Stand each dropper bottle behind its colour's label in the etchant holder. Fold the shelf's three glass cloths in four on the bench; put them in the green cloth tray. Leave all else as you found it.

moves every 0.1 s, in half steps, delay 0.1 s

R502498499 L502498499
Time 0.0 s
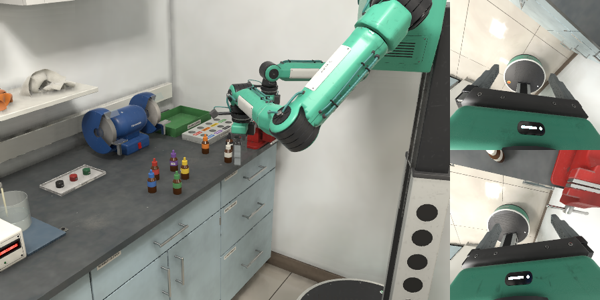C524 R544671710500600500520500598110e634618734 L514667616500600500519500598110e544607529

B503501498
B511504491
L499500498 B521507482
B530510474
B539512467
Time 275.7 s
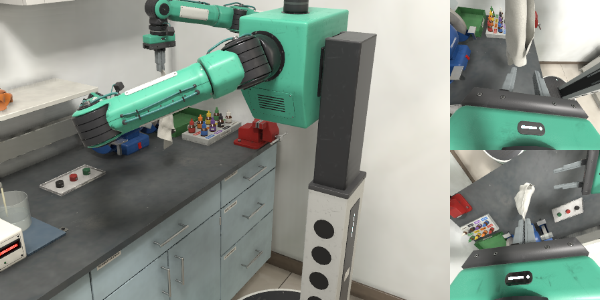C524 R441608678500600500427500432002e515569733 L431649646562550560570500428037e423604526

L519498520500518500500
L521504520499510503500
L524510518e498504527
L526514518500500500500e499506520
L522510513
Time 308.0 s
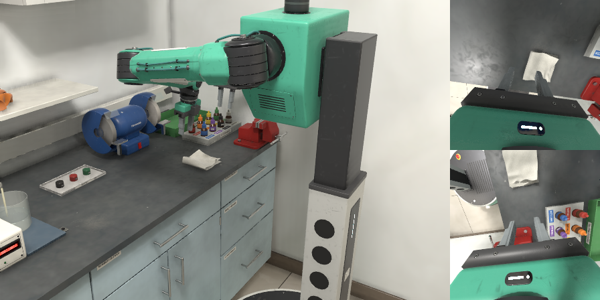C524 R500662737488598482415500553040e597588754 L460673689488599507554500584046e431587605

L501498497
hold
B500501500
B502508500
B504521501
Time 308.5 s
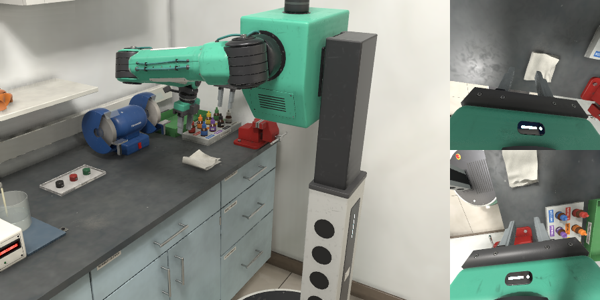C524 R500662737488598482415500553040e597588754 L460672689488599507554501584046e431587605

B506535500
B508546500
B510553501
B510556501
B510554500
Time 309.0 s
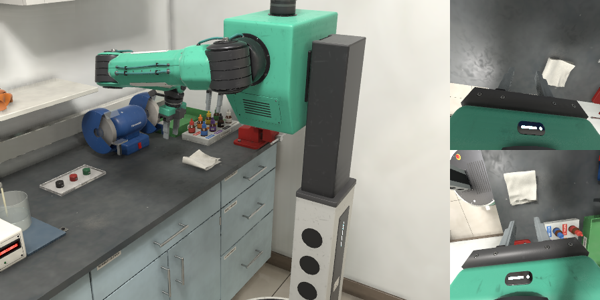C524 R485662721489598482415500553040e582588739 L445672673488599507553500585046e416587588

B509546500
B507536501
B504523501
hold
hold
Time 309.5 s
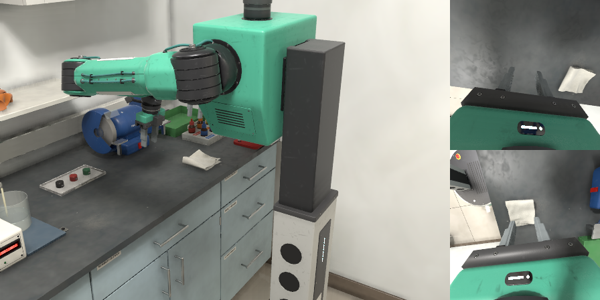C524 R469662704489598482415500553040e567588722 L429672655488599507553500585046e401587572

hold
hold
hold
hold
hold
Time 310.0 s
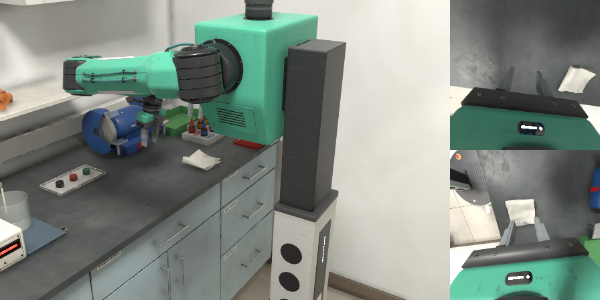C524 R470662705488598482415500553040e567588722 L430672656488599507553501585046e401587572

hold
L501496497
R501498497 L487482488501500504500
L469466476504500505500
L454450465505500507500
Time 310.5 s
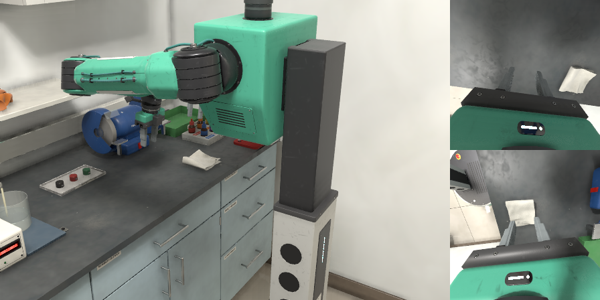C524 R470662704488598482415500553040e567588722 L429671655487599507553501585046e400586571

L444440458506500509500
L442434456506500510500e469452443
Re496504500 L442434456506500510500e469450443
L442434456506500510500e473454442
L442436456506500510500e477460438
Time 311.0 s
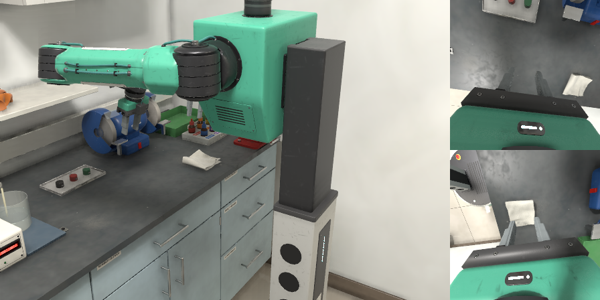C524 R469662704488598482415500553040e566587722 L414654645479597513553500585046e391574556

L440430457506500510500e482454438
L439434455506500510500
L440434457506500510500
L442434456506498510500
L441434459506500510500
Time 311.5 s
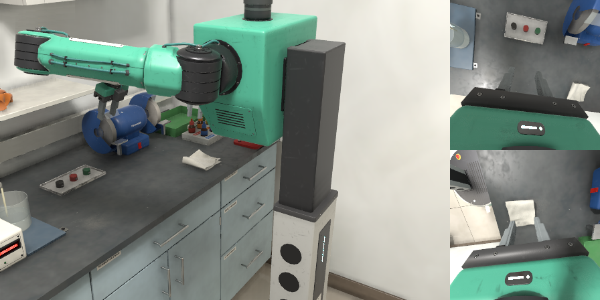C524 R470662704489598482415500553040e567589722 L397636633469593519553500584046e386562537

L437436460506500510500e496466437
L433440462506500510500
L430444465506500510500
L425450469506500510500
L420452472506500510500
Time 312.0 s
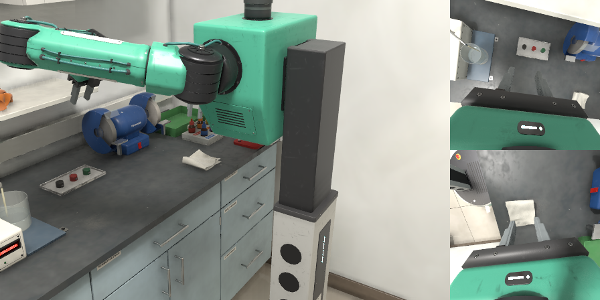C524 R470662704489598482415500553040e567588722 L379620623460588525553500585046e386555519

L417454475506500510500e503490460
L416456478508498510500e505488468
L415458480508500510500
L414460478506500510500
L412460479506500510500
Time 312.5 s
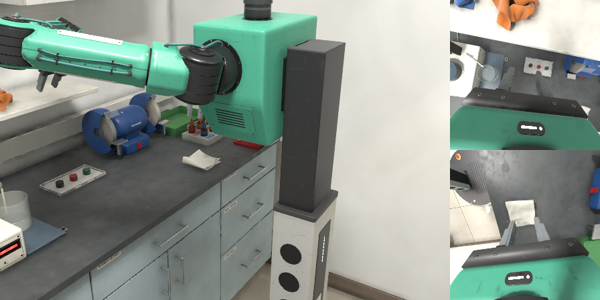C524 R470662704489598482415500553040e567588722 L355607617452582530553500585046e387552507

L415462482506500510500
L436470485506500509500
L456478487
L479486491501500504500
L497494497
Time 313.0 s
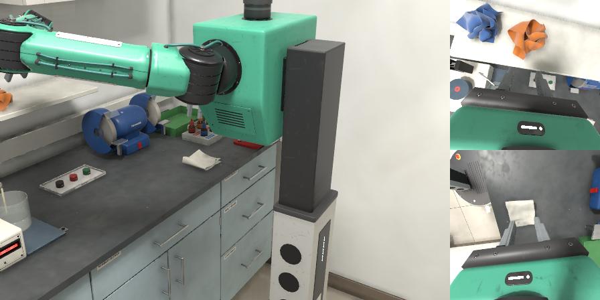C524 R469662704489598482415500553040e567588722 L335599612446577534553500585046e387553503

hold
hold
hold
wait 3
L504498499
hold
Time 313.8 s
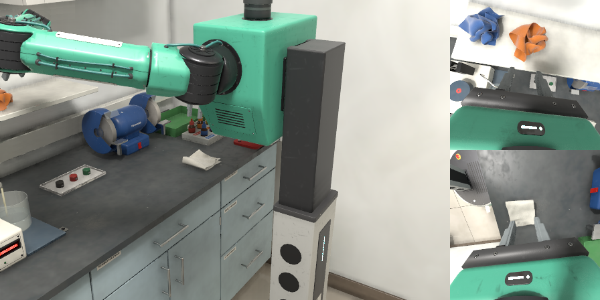C524 R469662704489598482415500553040e567588722 L335598612445577534553501585046e387553503

hold
hold
L501510497504496505500e500498504
L502522499506494510497e498510501
L501532502508494514500e495522504
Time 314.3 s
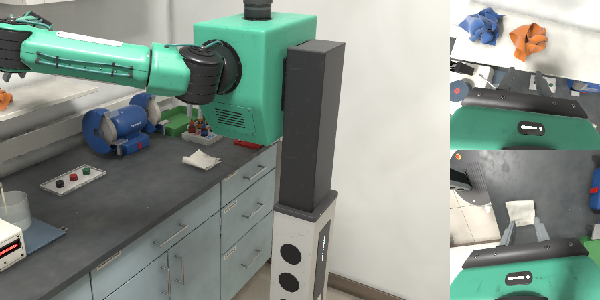C524 R469662704489598482415500553040e567588722 L335600612443575534552500586046e387553503

L501540504509492518500e494528507
L502544506510492520500e494532507
L504546505512492519500e494536511
L502542506513492521500e494538513
L504540505510492520497e494540517
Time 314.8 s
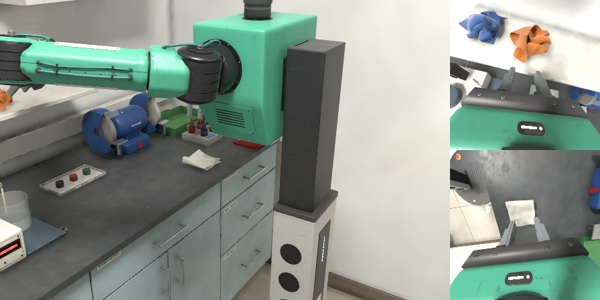C524 R469662704489598482415500553040e567588722 L335612614429560536545501589043e386560504

L503532503509492516500e495536515
L503522501506494510500e497520514
L504512499504498505500e498514507
Le500504504
L500498496
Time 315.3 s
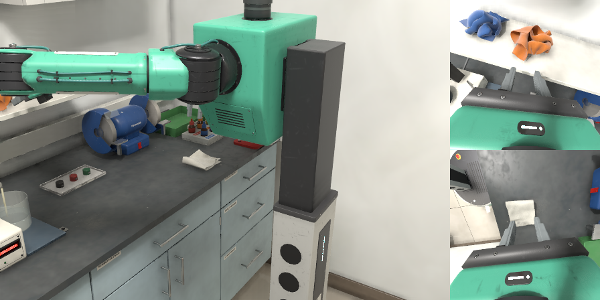C524 R469662704489598482415500553040e567588722 L336619615421550535541500591040e385567506

hold
hold
hold
L494502500501502504497
L483506507503504507491
L474510510504506509500
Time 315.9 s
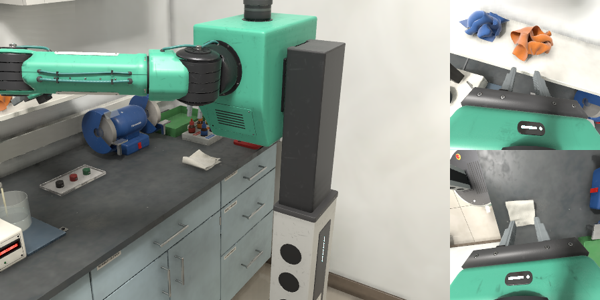C524 R470662704489598482415500553040e567589722 L335619615421549536541500591037e385568506

L470512512506506510494
L468512513507506512500
L468512513505506513500
L474510510504504509500
L480510508e500508515
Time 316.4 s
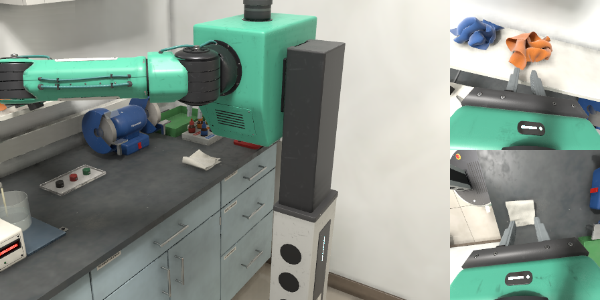C524 R469662704489598482415500553040e567589722 L326623619418539542546500589025e385574508

L481508507e499504520
L482508509e499504520
L482510509e499508520
L481506507e499506520
L487504505
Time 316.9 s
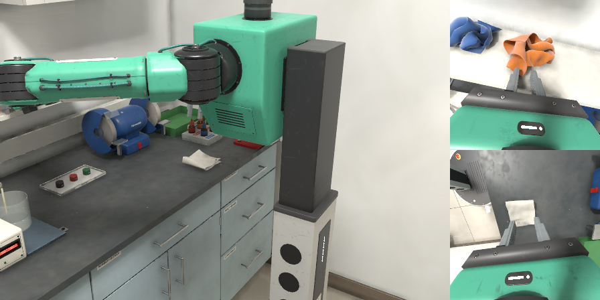C524 R470662704489598482415500553040e567589722 L320626623418537543547501588025e385576513

L493504503
hold
hold
hold
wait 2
L499500498502500499494
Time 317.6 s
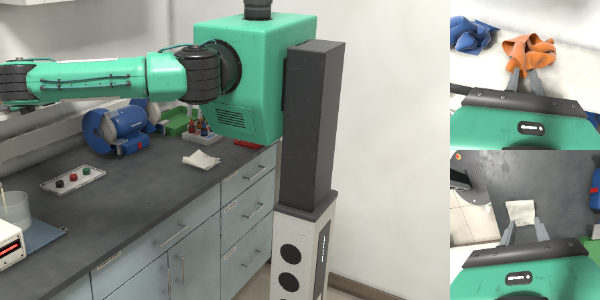C524 R470662704489598482415500553040e567588722 L318627624418537543547501588025e384576515

L500500500502500499488
L500500500
L501500502
L500500500
hold
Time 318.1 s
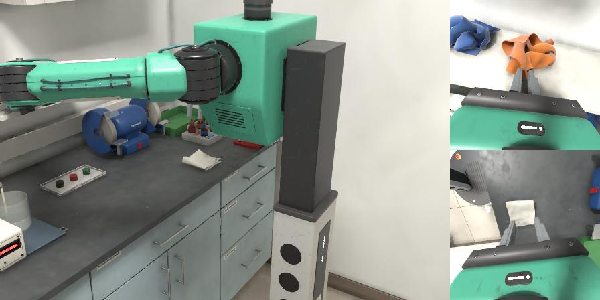C524 R470662704489598482415500553040e567588722 L318627624418537543547500588013e384577515

L501500497499500498495
hold
hold
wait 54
L501494497
L503488497
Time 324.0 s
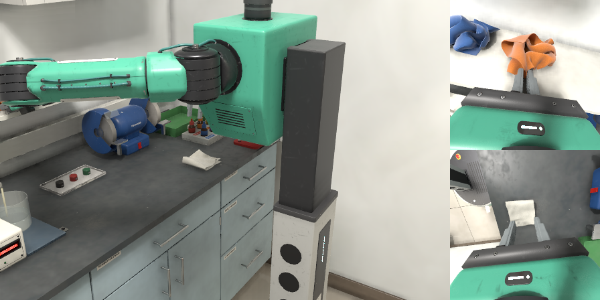C524 R470662704489598482415500553040e567588722 L317627624418538543547500588009e384577515

L504482494500500500495
L506476493
L506472493
L506468493499500496500
Re494502500 L508462493495500493500e500464500
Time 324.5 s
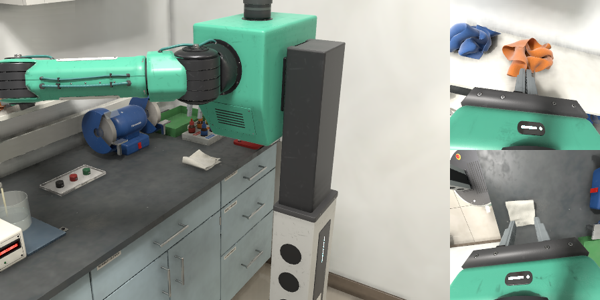C524 R470662704489598482415500553040e567588722 L318622624418538543547500588002e384574513

L512456493494502491500e501456497
L514454492494500490500
L512454493493500488500
L510462494496500491500
L509474494498500494500
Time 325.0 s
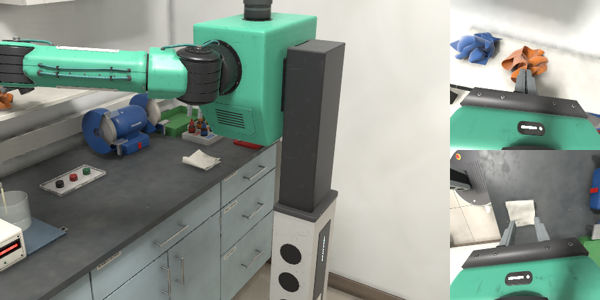C524 R470662704489598482415500553040e567589722 L321611622422547541547501588002e385563511

L503488497499500496500
L501494497
L501498497
hold
hold
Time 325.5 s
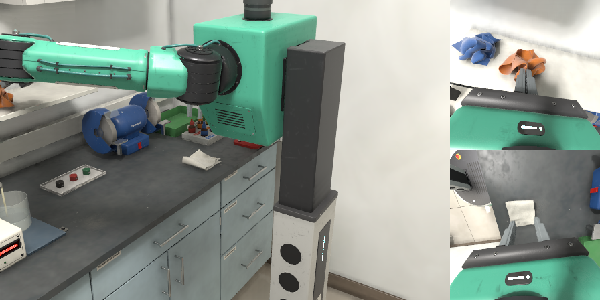C524 R469662704489598482415500553040e567589722 L322608622424550541547500588002e385561511

hold
hold
R499498496498500501500 L507480495499502498500
R497496493497500503500 L513460495499504496500e503472501
R496494489493500505500 L517442495496506495500
R495496487491502506500 L524432495494508491500
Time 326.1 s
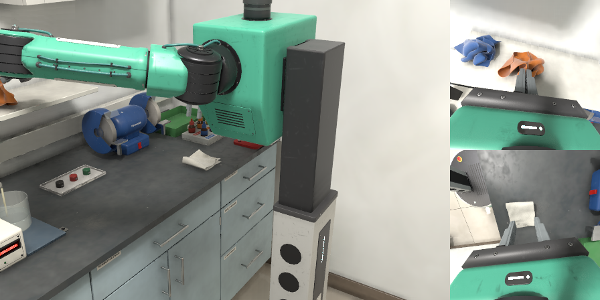C524 R469662703487597480415500553040e567589722 L323602622425552542549500587002e386558510

R495496487491502506500 L534432493494508490500
R495494487492502507500 L542436492493510488500e510458492
R492494486492502507500 L552444490488516485500e512456487
R492496486491500506500 L564450488485520484500e511464485
R495496487491500506500 L573456488486520482500e512466487
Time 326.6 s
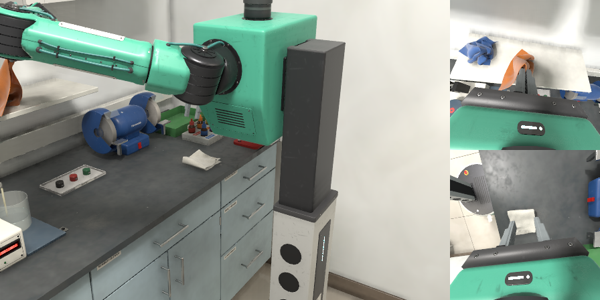C524 R467661700481594472416499554040e568589722 L335585620437563545559501581002e388546505

R493494488491502506500 L577462489484522481500
R493494488491502506500 L579472492484522481500
R493496488491500506500 L577484498484522483500
R493496488491500506500 L565496500484524487500
R493494488492502507500 L555502502484526491500
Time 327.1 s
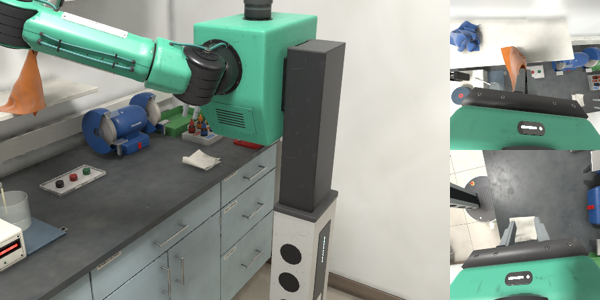C524 R465660697476590464416500555040e569590721 L355578619458579545575501567002e391539502

R494494485492502507500 L552510505484528493500
R494496485491502506500 L552514507484528493500e498496522
R493496488491500506500 L550518508484526493500
R493494488491500506500 L550520508484526493500
R493494488491502506500 L551524510484528493500
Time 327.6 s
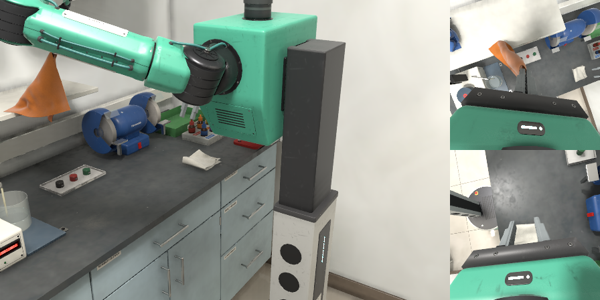C524 R462659694471586458417499556040e569591721 L369581622475588541589504545002e391538506

R495494487492502507500 L550524508485528495500
R495494487492502507500 L550522508485528495500
R494494485491500506500 L551522510485528495500
R492494486491500506500 L550522508484526493500e498500539
R493494488491502506500 L550524508484526493500
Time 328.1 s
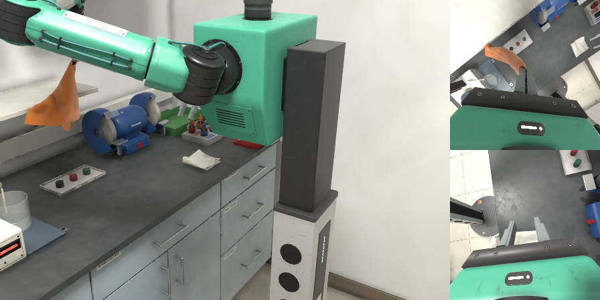C524 R460658691465580451418499557040e570592721 L383588625490594532598504519002e390540514

R493494488491502506500 L549522509485528495500
R493494488493500505500 L548522511485528495500
R492494486492500507500 L542520509486528497500
R494496485492502507500 L535518508489530500500
R495494487491502506500 L531516507493530503500
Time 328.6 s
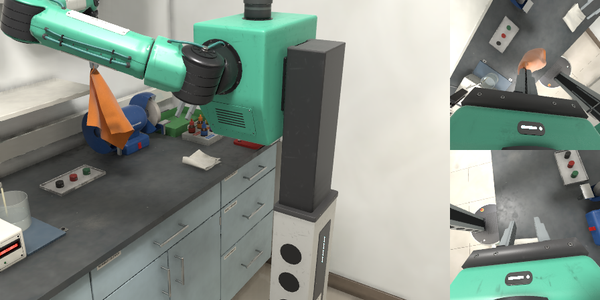C524 R458657688460574445418499558040e570593720 L395595629501598520600501492002e389541524

R492492486491502506500 L528516506494530502500e504500531
R492494486491502506500e494502500 L529516508494532502500e504502531
R494494485491500506500 L529514508493532505500
R493494488492500507500 L527514509493530505500
R493494488491502506500 L527514509493530505500
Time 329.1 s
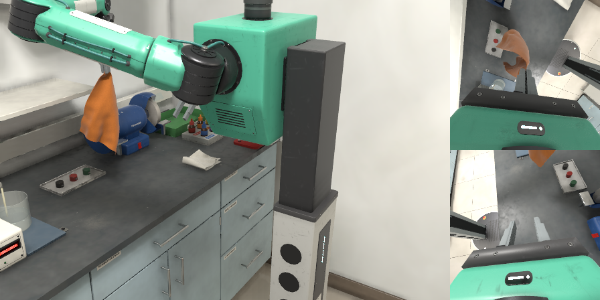C524 R456656685456567440419499559040e570594720 L403600632503599512593502462002e390541532

R495494487491502506500 L527516509495530504500
R492494486492500507500 L527516509494530502500
R492494486491500506500 L526516507493532503500
R495494487491502506500 L527514509493532503500e508504538
R495492487491502506500 L528514510495530504500e510502535
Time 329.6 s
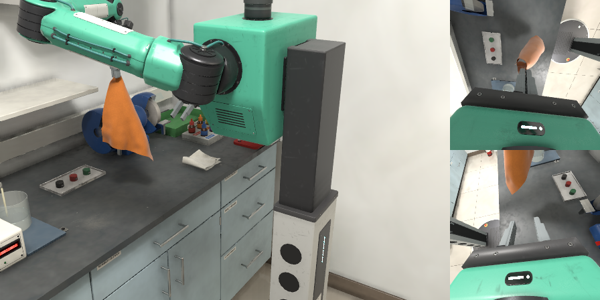C524 R454655682452559435420500560040e570597719 L411604635502600505577501436002e391544541

R495492487493500505500 L527514509495528504500e509504533
R496494489495500504500 L519510505494524502500
R496496491495502504500 L512506502496516501500
L506504500498508501500
hold
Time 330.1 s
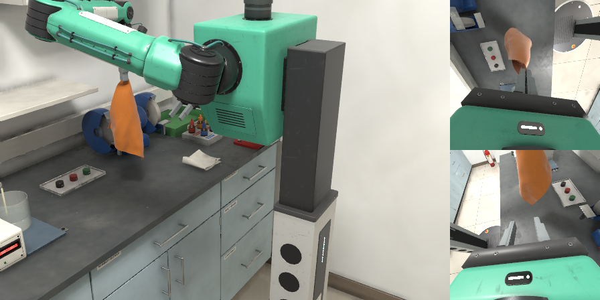C524 R452654680449553432421500561040e570599719 L416608638500600500562500421002e393544548

hold
R501498497
hold
hold
L500498496
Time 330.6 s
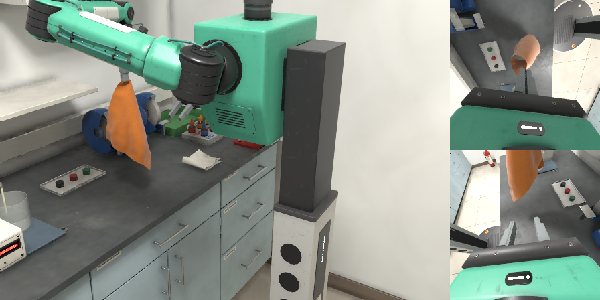C524 R452654680449553433421500561040e570599719 L416608638500600500561500421002e393544549

hold
hold
hold
hold
hold
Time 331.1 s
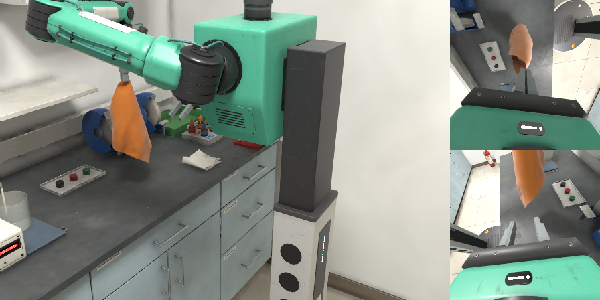C524 R452654680449553433421500561040e570599719 L416608638500600500562500421002e393544549

hold
hold
hold
hold
hold
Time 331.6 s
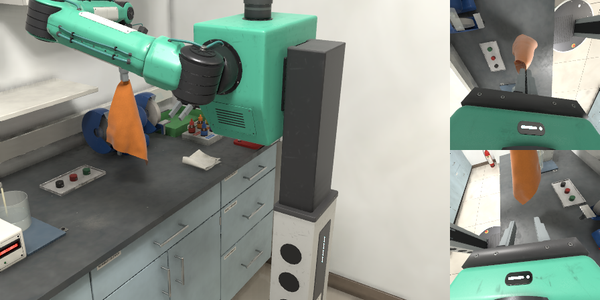C524 R452654680449553433421500561040e570599719 L416608638500600500562500421002e393544549

hold
hold
hold
hold
hold
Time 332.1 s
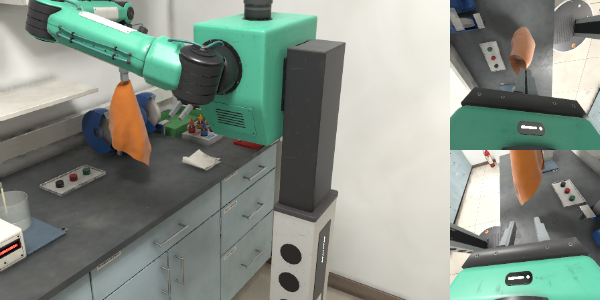C524 R452654680449553433421500561040e570599719 L416608638500600500562500421002e393544549

hold
hold
hold
hold
hold
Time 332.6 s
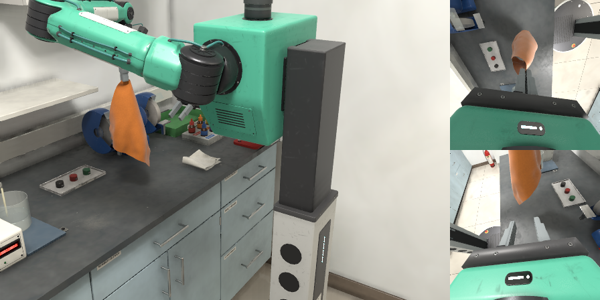C524 R452654680449553433421500561040e570599719 L416608638500600500561500421002e393544549

hold
hold
hold
hold
hold
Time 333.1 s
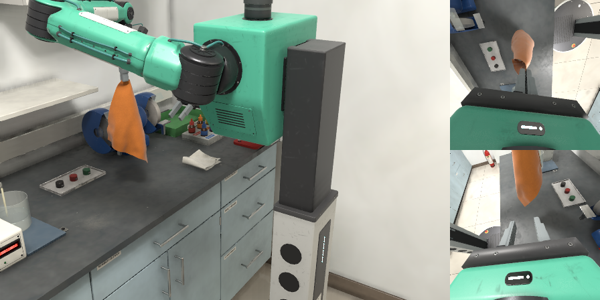C524 R452654680449553433421500561040e570599719 L416608638500600500562500421002e393544549

hold
hold
hold
hold
hold
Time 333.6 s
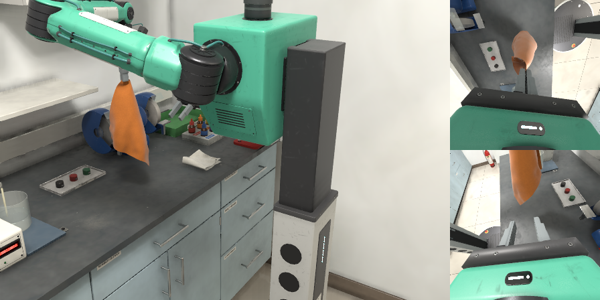C524 R452654680449553433421500561040e570599719 L416608638500600500562500421002e393544549

hold
hold
hold
hold
hold
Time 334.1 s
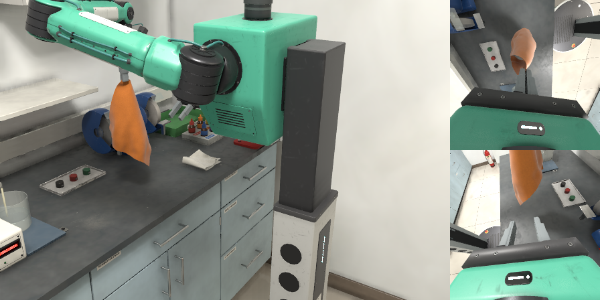C524 R452654680449553433421500561040e570599719 L416608638500600500562500421002e393544549

hold
hold
hold
hold
hold
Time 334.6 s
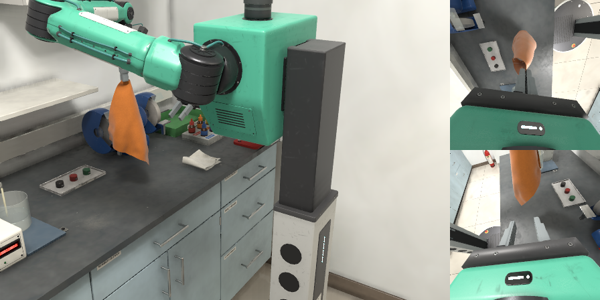C524 R452654680449553433421500561040e570599719 L416608638500600500562500421002e393544549

hold
hold
hold
hold
hold
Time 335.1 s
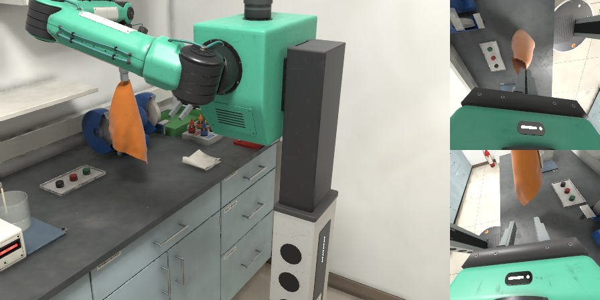C524 R452654680449553433421500561040e570599719 L416608638500600500562500421002e393544549

hold
hold
hold
hold
hold
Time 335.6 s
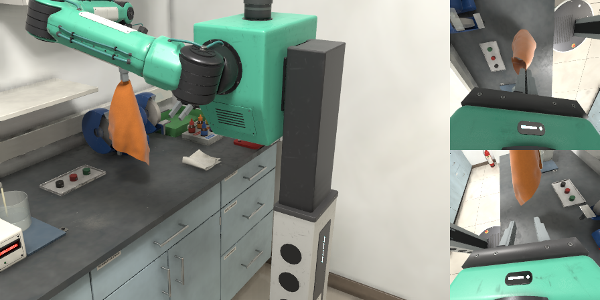C524 R452654680449553433421500561040e570599719 L416608638500600500561500421002e393544549

hold
hold
hold
hold
hold
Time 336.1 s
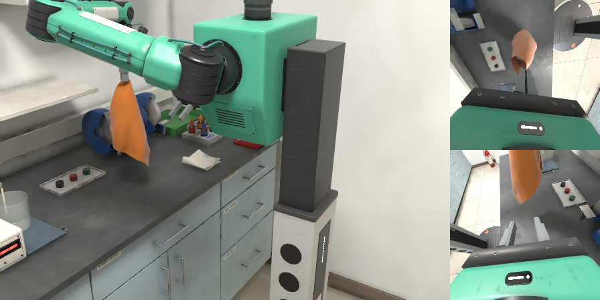C524 R452654680449553433421500561040e570599719 L416608638500600500562500421002e393544549

hold
R500498496 L500498496500494500500
R501496491500502500500 L500498496498484501500
R502496488500504500500 L499498496496476501500
R502496488500504500500 L500496496496472501500
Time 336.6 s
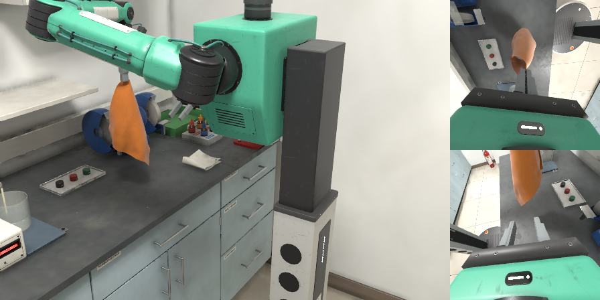C524 R452654679448553433421500561040e570599719 L416608638500600499568499427002e393544549

R501494491500506500500 L500496496496470501500
R502494488500506500500 L499498496496468500500
R501496487500504500500 L499498496496468500500e507492512
R499496487500504500500 L499498496496468501500
R500494489501506502500 L501498497496470501500
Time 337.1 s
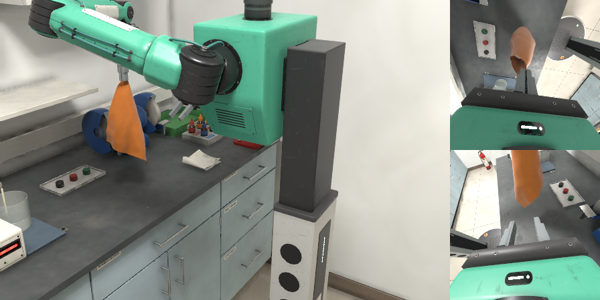C524 R453653677445553435424500565040e572598719 L415608638500600494587497450002e394542551

R502496488502506499500 L501498497496470500500
R502496488502506499500 L499498496496468500500
R502494488500504500500 L499498496496468501500
R502496488500504500500 L500498496496468501500e506492510
R502496488500506500500 L500498496496468501500
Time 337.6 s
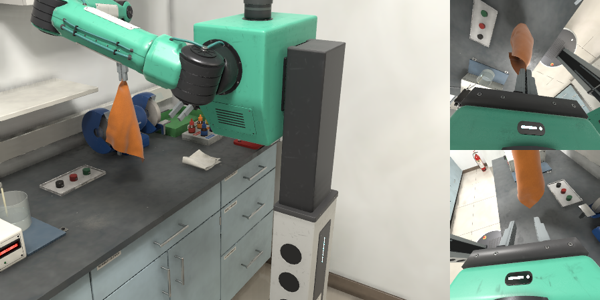C524 R453653675442553439428500569040e573597719 L415608638502600490598496478002e395541553

R502494488500506500500 L501498497496470500500
R502494488500504500500 L501498497496470500500
R500496489500504500500 L499498496496468501500
R501496487500506500500 L499498496496468501500
R501494487500506500500 L500498496496470500500e506494510
